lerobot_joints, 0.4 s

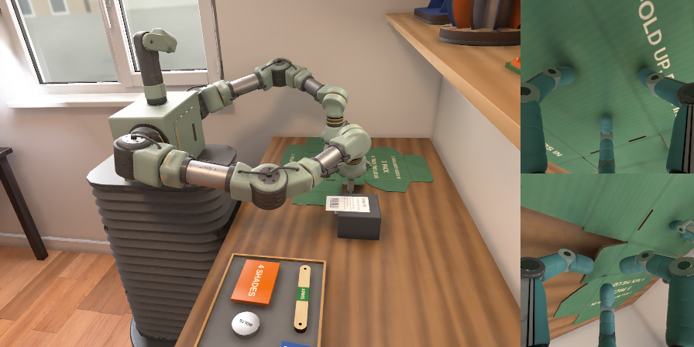R joints 78 7 -67 60 -115 90 111, 608 81 38, 1 58 -81, 1 81 58, 33, tips 0 -26 133, 21 12 133, -21 12 133. L joints 106 38 -117 87 -101 89 17, 551 253 17, -1 0 -100, 100 -1 -1, 80, tips 0 48 147, 43 -24 147, -39 -24 146. Torso joints 245. Base. Camera 566 -1003 622, -21 87 -46, 98 20 -7
{"right_j1.pos": 77.9, "right_j2.pos": 7.5, "right_j3.pos": -66.8, "right_j4.pos": 59.7, "right_j5.pos": -114.6, "right_j6.pos": 89.7, "right_j7.pos": 111.3, "right_grip.pos": 23, "right_thumb_x.pos": 0.0, "right_thumb_y.pos": -25.5, "right_thumb_z.pos": 132.5, "right_index_x.pos": 20.6, "right_index_y.pos": 11.8, "right_index_z.pos": 132.5, "right_middle_x.pos": -20.6, "right_middle_y.pos": 11.8, "right_middle_z.pos": 132.5, "left_j1.pos": 106.3, "left_j2.pos": 37.9, "left_j3.pos": -117.2, "left_j4.pos": 86.5, "left_j5.pos": -101.4, "left_j6.pos": 88.7, "left_j7.pos": 17.1, "left_grip.pos": 56, "left_thumb_x.pos": 0.0, "left_thumb_y.pos": 48.1, "left_thumb_z.pos": 146.7, "left_index_x.pos": 43.4, "left_index_y.pos": -24.1, "left_index_z.pos": 146.8, "left_middle_x.pos": -39.1, "left_middle_y.pos": -23.9, "left_middle_z.pos": 146.5, "t1.pos": 244.6, "forward.pos": 0.0, "left.pos": 0.0, "turn_left.pos": 0.0}

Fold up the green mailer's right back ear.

{"right_j1.pos": 82.5, "right_j2.pos": 0.6, "right_j3.pos": -66.8, "right_j4.pos": 52.6, "right_j5.pos": -113.7, "right_j6.pos": 90.8, "right_j7.pos": 111.4, "right_grip.pos": 21, "right_thumb_x.pos": 0.0, "right_thumb_y.pos": -19.9, "right_thumb_z.pos": 132.0, "right_index_x.pos": 20.2, "right_index_y.pos": 12.2, "right_index_z.pos": 132.8, "right_middle_x.pos": -20.2, "right_middle_y.pos": 12.2, "right_middle_z.pos": 132.8, "left_j1.pos": 104.5, "left_j2.pos": 38.2, "left_j3.pos": -117.3, "left_j4.pos": 87.1, "left_j5.pos": -102.3, "left_j6.pos": 86.5, "left_j7.pos": 18.7, "left_grip.pos": 57, "left_thumb_x.pos": 0.0, "left_thumb_y.pos": 48.0, "left_thumb_z.pos": 146.8, "left_index_x.pos": 37.9, "left_index_y.pos": -23.2, "left_index_z.pos": 148.7, "left_middle_x.pos": -47.7, "left_middle_y.pos": -22.9, "left_middle_z.pos": 148.5, "t1.pos": 244.0, "forward.pos": 0.0, "left.pos": 0.1, "turn_left.pos": 0.0}
